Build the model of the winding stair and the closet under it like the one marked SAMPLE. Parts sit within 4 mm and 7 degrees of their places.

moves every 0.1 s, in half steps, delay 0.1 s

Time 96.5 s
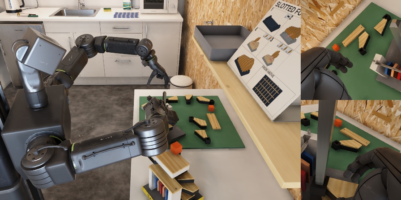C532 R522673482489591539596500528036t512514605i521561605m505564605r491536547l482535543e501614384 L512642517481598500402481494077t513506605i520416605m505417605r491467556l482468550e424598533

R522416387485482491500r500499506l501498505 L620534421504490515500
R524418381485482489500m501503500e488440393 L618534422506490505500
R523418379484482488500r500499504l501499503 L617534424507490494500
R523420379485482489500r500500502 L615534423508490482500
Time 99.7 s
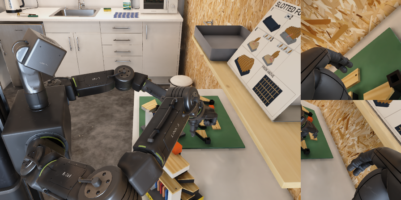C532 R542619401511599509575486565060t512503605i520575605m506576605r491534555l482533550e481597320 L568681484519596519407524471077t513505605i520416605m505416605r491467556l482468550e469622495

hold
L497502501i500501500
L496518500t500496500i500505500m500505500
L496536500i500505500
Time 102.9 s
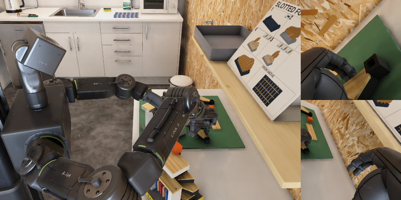C532 R542619401511599509575486565060t512503605i520575605m506576605r491534555l482533550e482596320 L568694483519596519407524471031t512489604i520447605m506445606r491466552l482466546e470632492

hold
hold
Lr500499498l500499499
hold
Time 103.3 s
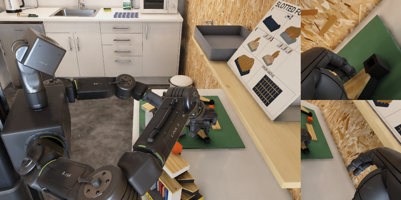C532 R542619401511599509575486565060t512503605i520575605m506576605r491534555l482533550e482596320 L568694483519596519407524471031t512489604i520447605m505445606r492467550l482466544e470632492

hold
hold
hold
hold
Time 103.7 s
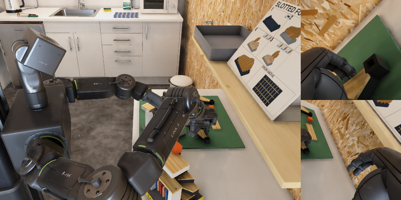C532 R542619401511599509575486565060t512503605i520575605m506576605r491534555l482533550e482596320 L568694483519596519407524471031t512489604i520447605m505445606r492466548l482465544e470632492

L498482504
L498462504
L498428504t502480497i498509497m500512495r500499499l500499499
L495404502t501484498i499506498m500510496
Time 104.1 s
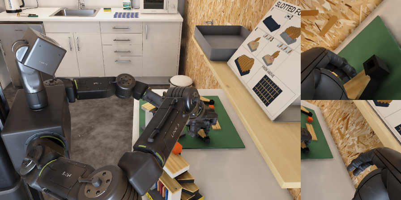C532 R542619401511599509575486565060t512503605i520575605m506576605r491534555l482533550e482596320 L568693484519596519407524471029t513489604i520448605m504445606r492466548l482465544e470631493

L489382504500504500500r500499499e490432526
L481374509500510500500m500509496r500499499e480424539
L463376523499520502500t500482497e463424565
L446386535498530504500t500479497i499507498m500510496e445430585
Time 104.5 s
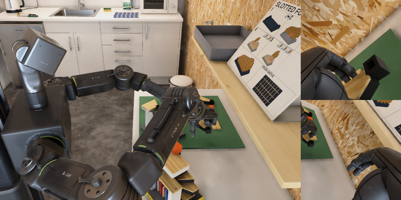C532 R542619401511599509575486565060t512503605i520575605m506576605r491534555l482533550e481596320 L567678484519596519407524472030t513490605i520448605m505446606r492465547l481464543e468621498

L431396545498540504500t500477495i498508497m500511495e429440600
L424402549498544504500t500476495i498509497m500512495e420446597
L422408550498546504500
L424412549498546504500
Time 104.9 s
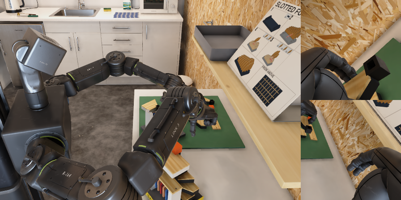C532 R542619401511599509575486565060t512503605i520575605m506576605r491534555l482533550e482596320 L558658490521597515403523491029t513489605i519448605m505446605r492464547l481464543e457610512

L437426541498538504500
L453442531498530504500
L469464519499518502500
hold
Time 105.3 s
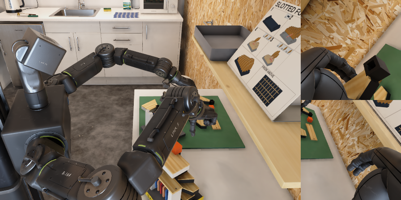C532 R542619402511599509575486565060t512503605i520575605m506576605r491534555l482533550e482596320 L547646496522597510403521512029t512489605i519448605m506446605r492464547l481464543e445606523

Lt501483497i500505498m499509496
hold
hold
Li499505499 B499501498
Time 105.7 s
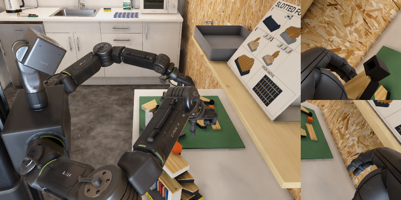C532 R542619402511599509575486565060t512503605i520575605m506576605r491534555l482533550e482596320 L545644497522597509404521517030t512489604i520448605m506445605r492464547l481464543e443605525

B498505493
B495511485
B492518476
L496498505500500500500 B490524468
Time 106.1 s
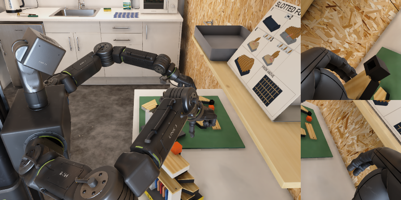C532 R541619400511599509576486563060t512503605i520575605m506576605r491534555l482533550e478596320 L546644495522597508404521518030t512489604i520448605m505445605r492464547l481464543e444605526

B488530460
B486536453
B484541446
B482546440
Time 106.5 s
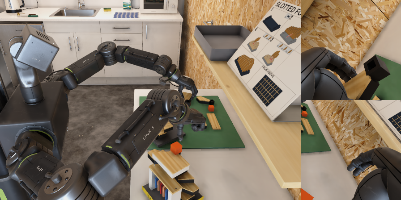C532 R531619394512599508583486555060t512503605i520575605m506576605r491534555l482533550e460596321 L547644489523597506406520529030t512489604i520448605m505445605r492464547l481464543e448605530

B480550434
B479554428
B479558424
B478561420
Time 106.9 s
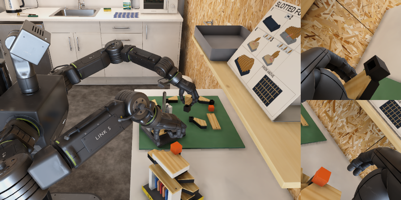C532 R512619387513599506591486538060t512503605i520575605m506576605r491534555l482533550e430596328 L546644477524597502413520546030t512489604i520448605m505445605r492464547l481464543e457605536

B477563417
B476565414
B476567413
B476567412
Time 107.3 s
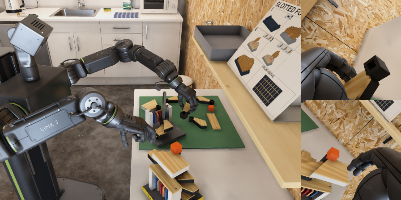C532 R492619384514599503597486519060t512503605i520575605m506576605r491534555l482533550e394596346 L543644465523597497424520562030t512489604i520448605m505445605r492464547l481464543e470605540

B476567412
B476566413
B477565415
B478562418
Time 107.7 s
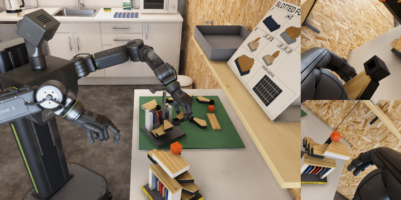C532 R463619386514599499599486491060t512503605i520575605m506576605r491534555l482533550e362596373 L535644449522597490445520581030t512489604i520448605m505445605r492464547l481464543e484606542

B478560421
B478557425
B480553430
B481549435
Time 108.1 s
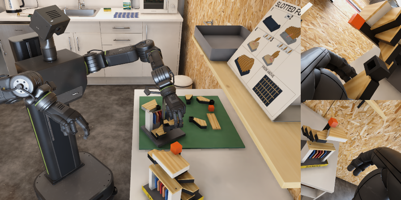C532 R443619392514599496595486471060t512503605i520575605m506576605r491534555l482533550e340596403 L526644440519597486463520590030t512489604i520448605m505445605r492464547l481464543e497606541

B483544441
L498500499 B484539448
B487534455
B488528462
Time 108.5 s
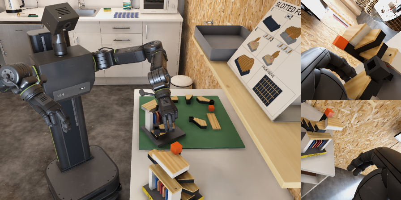C532 R425618402512599493587486453060t512503605i520575605m506576605r491534555l482533550e328596429 L516644432516597482481520596030t512489604i520448605m505445605r492464547l481464543e506606538

B491522470
B493516479
B496510487
hold
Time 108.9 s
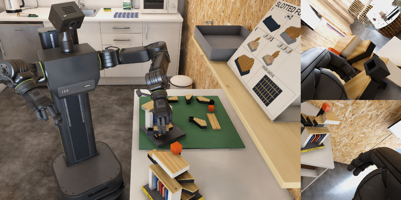C532 R418618408512599492582486445060t512503605i520575605m506576605r491534555l482533550e323596444 L511644430514597481490520597030t512489604i520448605m505445605r492464547l481464543e511605535

hold
hold
hold
L504492520500508500500
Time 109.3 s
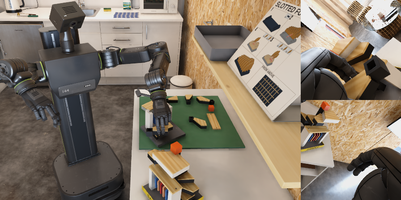C532 R417619408512599492582486444060t512503605i520575605m506576605r491534555l482533550e323596445 L511644429514597481491520598030t512489604i520448605m505445605r492464547l481464543e511605535

L510486540502518501500
L519478564502530501500
L523474583504540500500
L527470594504546500500t500481497i500506498m499511496
